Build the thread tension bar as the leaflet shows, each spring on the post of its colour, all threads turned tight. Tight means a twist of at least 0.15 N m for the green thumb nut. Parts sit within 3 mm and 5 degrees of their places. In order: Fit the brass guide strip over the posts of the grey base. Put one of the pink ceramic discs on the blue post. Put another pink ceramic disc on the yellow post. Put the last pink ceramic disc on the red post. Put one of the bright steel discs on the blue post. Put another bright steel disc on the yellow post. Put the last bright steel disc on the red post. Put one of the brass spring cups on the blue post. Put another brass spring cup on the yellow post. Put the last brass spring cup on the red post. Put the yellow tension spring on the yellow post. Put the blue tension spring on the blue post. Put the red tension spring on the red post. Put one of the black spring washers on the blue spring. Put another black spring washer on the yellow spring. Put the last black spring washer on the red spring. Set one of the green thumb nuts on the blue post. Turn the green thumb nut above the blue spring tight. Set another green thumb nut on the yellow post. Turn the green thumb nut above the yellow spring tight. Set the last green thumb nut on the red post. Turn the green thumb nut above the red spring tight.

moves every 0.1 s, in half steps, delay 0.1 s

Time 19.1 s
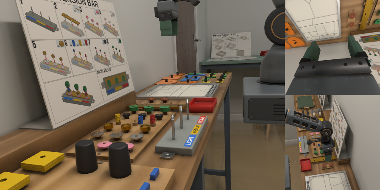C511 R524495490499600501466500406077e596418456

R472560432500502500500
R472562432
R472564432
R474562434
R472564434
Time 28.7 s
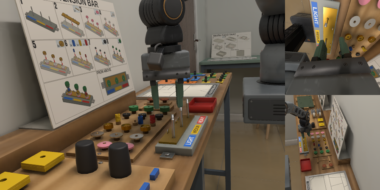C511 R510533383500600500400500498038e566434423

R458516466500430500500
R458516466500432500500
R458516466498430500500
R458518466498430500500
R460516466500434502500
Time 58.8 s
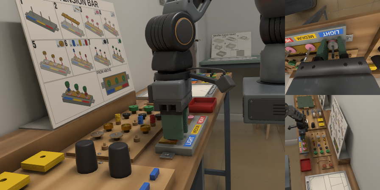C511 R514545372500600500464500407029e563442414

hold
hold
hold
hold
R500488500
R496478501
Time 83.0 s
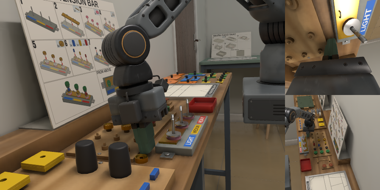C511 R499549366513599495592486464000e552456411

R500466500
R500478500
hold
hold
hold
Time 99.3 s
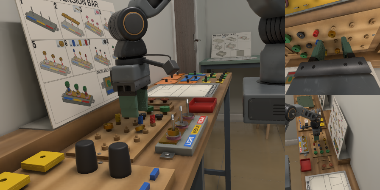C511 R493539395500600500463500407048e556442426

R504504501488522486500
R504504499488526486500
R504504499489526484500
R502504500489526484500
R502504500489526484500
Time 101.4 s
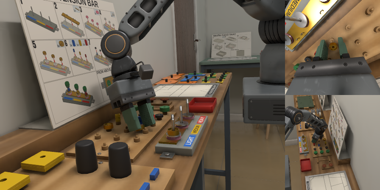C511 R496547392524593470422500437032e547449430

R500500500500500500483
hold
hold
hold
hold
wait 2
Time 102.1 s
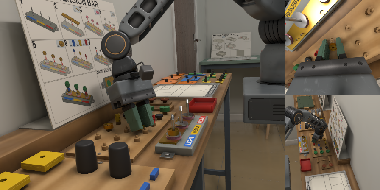C511 R497547392524593470422500437023e547449430

hold
R497482504500500500490
R497462504502498500500
R509446504505492505500
R524440500508484510500
R535452496510476514500
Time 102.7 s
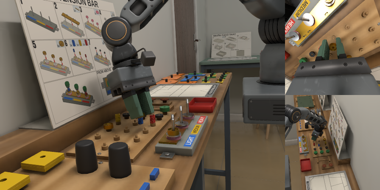C511 R498538393522594474425499434023e551445430

R544470494511472516500
R547486490511472516500
R549492489513472517500
R549496487513472517500
R547496486513472517500
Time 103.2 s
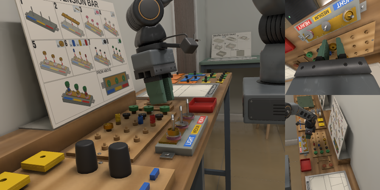C511 R510532391511599489445497416023e564434429

R543498488512476514500
R538500491510478512500
R528500493507484507500
R515498497503492505500
R506500499
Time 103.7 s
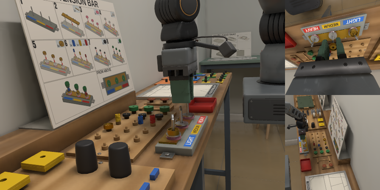C511 R520532388501600499463500407023e573429426

hold
hold
hold
R500508500
R500518500
R500526500
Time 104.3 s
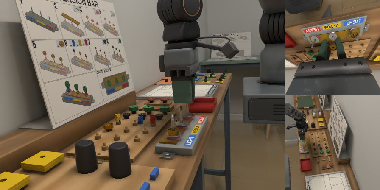C511 R521533388500600499464500407023e573429426

R500532500
R500538500
R500538500
R500528500
R500516500
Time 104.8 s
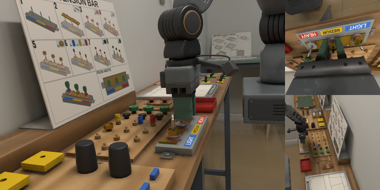C511 R521542388500600499464500407023e569433423

R500506500
hold
hold
R500500500500500500510
hold
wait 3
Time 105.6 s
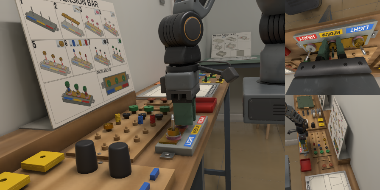C511 R521544388500600499464500407029e568433422

hold
hold
hold
R500490502
R495480503
R477482506
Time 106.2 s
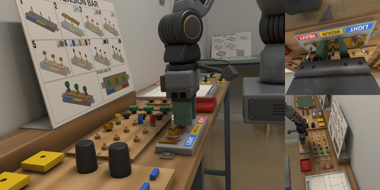C511 R521543388500600500464500407033e568433423

R455488512
R432496518
R416500523
R408502523
R406502525
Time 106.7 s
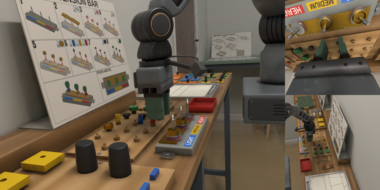C511 R504540392501600499464500407033e562437425

R408502525
R410502524
R425502519
R446502514
R468500508
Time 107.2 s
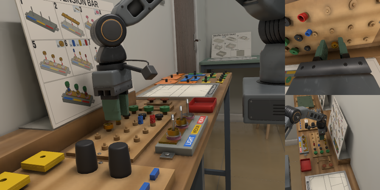C511 R480541398501600500464500407033e549449426

R481500505
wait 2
R500500500
hold
R500502500
R500510500
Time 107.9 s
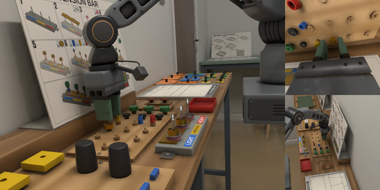C511 R477541399500600500464500407033e546452427

R500518500
R500522500
R500522500
R500518500
R500510500
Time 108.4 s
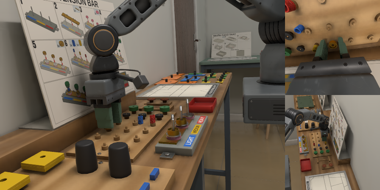C511 R477546399500600500464500407033e545454426

hold
hold
R500500500500498500483
hold
hold
hold
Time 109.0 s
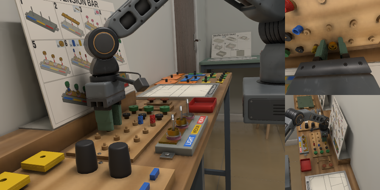C511 R477547399500600500464500407033e544455426

hold
hold
hold
hold
R502482502500500500490
R506462501
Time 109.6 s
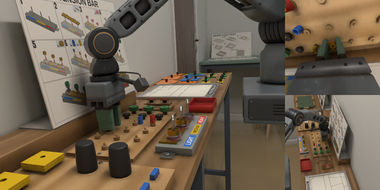C511 R477547399500600500464500407023e544455426

R528446503
R554442506
R580450509
R596468510
R600484511
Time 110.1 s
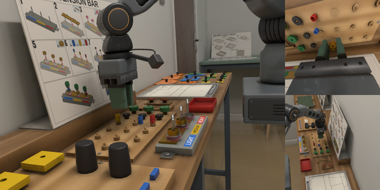C511 R488534400500600499465499407023e555441429

R604492511
R604496511
R600498511
R582500509
R566502506
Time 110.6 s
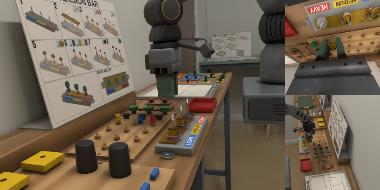C511 R518532404500600500464499407023e575426434

R540500503
R520500502
R508500501
hold
hold
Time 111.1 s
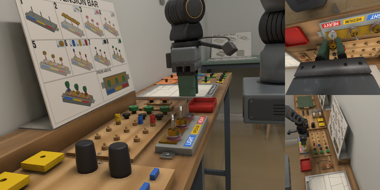C511 R526532405500600500464500407023e579424435

hold
R500508500
R500518500
R500528500
R500534500
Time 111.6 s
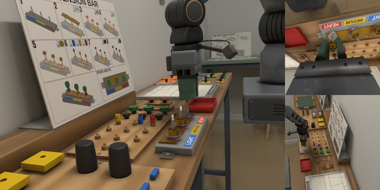C511 R526536405500600500464500407023e577425433

R500538500
R500538500
R500528500
R500514500
R500506502
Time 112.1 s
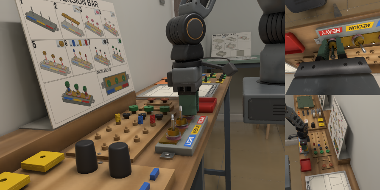C511 R526544404500600500464500407023e572428431

hold
hold
R502500500502500500510
R502500500502500500509
hold
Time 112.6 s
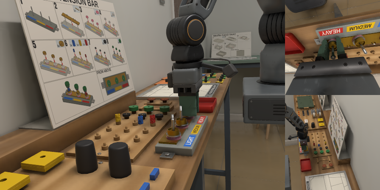C511 R526544405500600500465500407023e572428431

hold
hold
hold
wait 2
R498490500
R494480501500500500490
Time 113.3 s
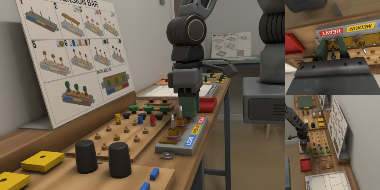C511 R526544405500600500464500407032e572428431

R477480504
R456486508
R431494509
R414498512
R406500515
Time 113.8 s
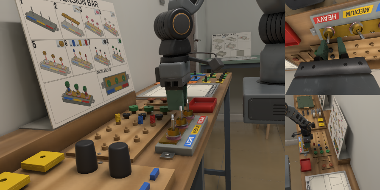C511 R516540406500600500464500407024e569430432

R405500517
R406500515
R410502514
R426502513
R446500508
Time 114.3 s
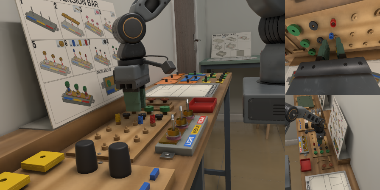C511 R490540410501600500464501407022e554440432

R466500506
R483500503
R494500501
hold
hold
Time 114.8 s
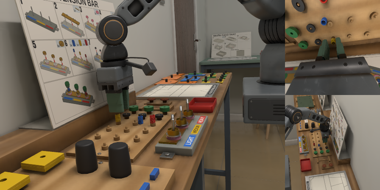C511 R482540411500600501464501407022e550445433

R500514500
R498528500
R498528500498502500500
R500516500
R502508500500500500500
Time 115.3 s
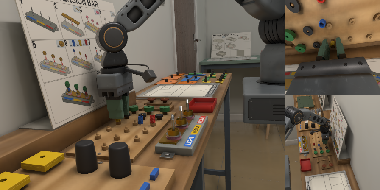C511 R481545411500600500464500407022e548447432

hold
R500500500
R500498500500500500486
hold
hold
hold
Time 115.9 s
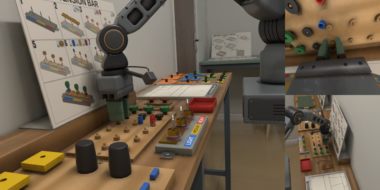C511 R481545411500600500464500407017e548448432

hold
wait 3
R500484500
R502466498
R518448489
R539440477
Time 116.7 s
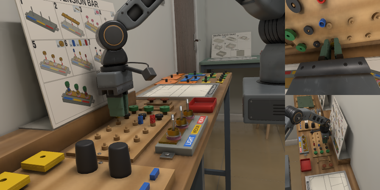C511 R482542411500600500464500407013e549446432

R560450464
R574468455
R580482452
R583490450
R583496450
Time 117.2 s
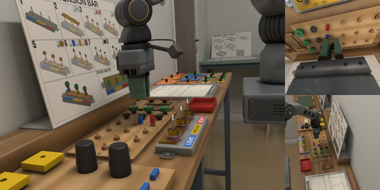C511 R498531401500600500464500407013e563434430

R576500453500500500500
R564500461
R548500470
R530500483
R516500491
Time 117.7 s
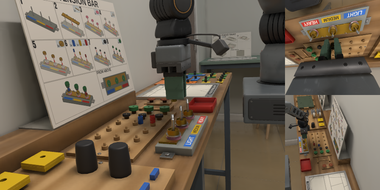C511 R518530389500600500464500407013e573429427

hold
hold
R500500500
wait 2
R500508500
R500518500
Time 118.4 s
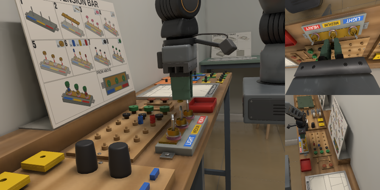C511 R520530388500600500464500407013e574428427

R500524500
R500528500
R500532500
R500534500
R500526500
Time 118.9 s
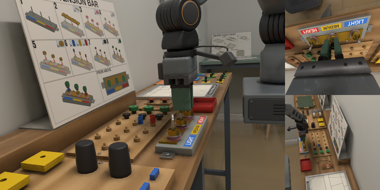C511 R520537388500600500464500407013e571431425

R500514500
hold
hold
R500502500500500500510
R500502502500500500509
hold
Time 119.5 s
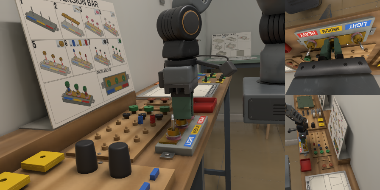C511 R520541388500600500464500407013e569432423

hold
R500502500
hold
hold
hold
R500480500
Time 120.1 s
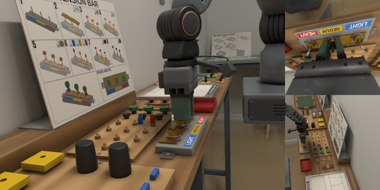C511 R520541388500600500464500407022e569432423

R498462502500498500500
R490458508500490500500
R480464519500482500500
R472482527500474500500
R467500533500468500500
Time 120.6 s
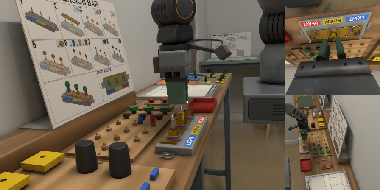C511 R517532391500600500473500404022e572430427

R463512534500466500500
R463516534500464500500
R463518536500464500500
R463518534500464500500
R465518534500464500500
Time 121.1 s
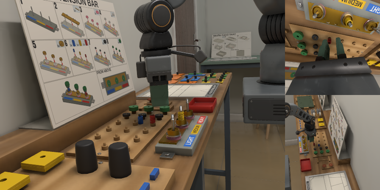C511 R506536400500600500507500400022e566432429

R465518534500464500500
R465518532500466500500
R468514529500470500500
R480510521500480500500
R490506512500490500500
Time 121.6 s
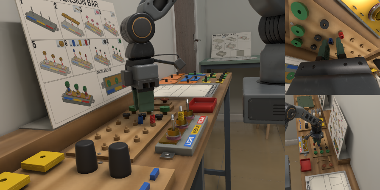C511 R497540409500600500537500407022e558437432

R495502505
hold
hold
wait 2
R500516500
R500530500500498502500
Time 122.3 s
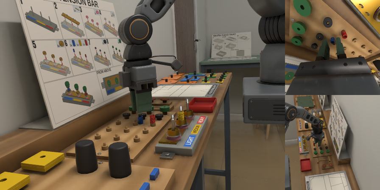C511 R496541410500600500540500408022e557438433

R498528500
R500518500500500500500
R500508500
hold
R500500500500500500486
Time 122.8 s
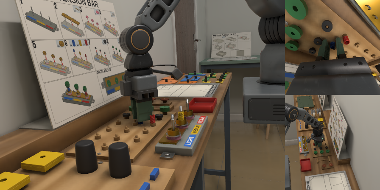C511 R496547410500600500541500409022e555440432

hold
hold
hold
hold
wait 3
R500482500
